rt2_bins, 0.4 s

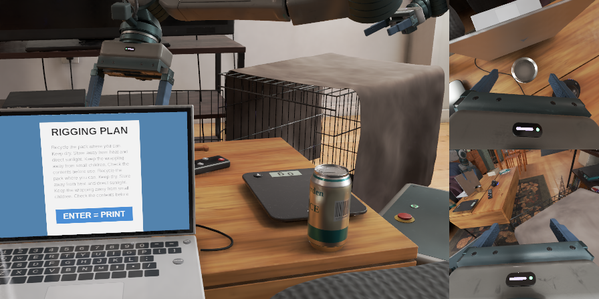R 406 -334 219, 54 75 -38, 77 -62 -13, 110. L 493 684 170, -11 48 -87, 98 22 0, 110. Camera -125 1355 407, 51 -80 -31, -84 -54 1

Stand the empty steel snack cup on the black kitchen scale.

0 128 128 128 128 128 128 0 131 133 84 144 130 85 0
